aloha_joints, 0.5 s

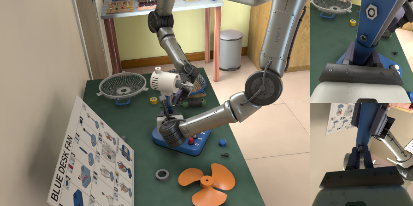R joints 1 31 -77 98 -100 -52 96, 287 -44 158, 89 46 0, -42 82 -38, 14. L joints 24 14 -64 60 -66 72 -114, 321 -29 93, -52 -81 -26, -84 54 0, 34. Torso joints 568. Base. Camera 898 770 812, -45 -70 -55, -80 59 -9
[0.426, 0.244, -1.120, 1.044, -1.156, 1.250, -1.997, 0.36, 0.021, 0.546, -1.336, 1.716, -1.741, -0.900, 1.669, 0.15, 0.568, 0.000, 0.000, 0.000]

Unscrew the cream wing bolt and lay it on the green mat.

[0.426, 0.245, -1.119, 1.044, -1.156, 1.250, -2.000, 0.00, -0.029, 0.532, -1.265, 1.711, -1.792, -0.858, 0.603, 0.00, 0.568, 0.000, 0.000, 0.000]
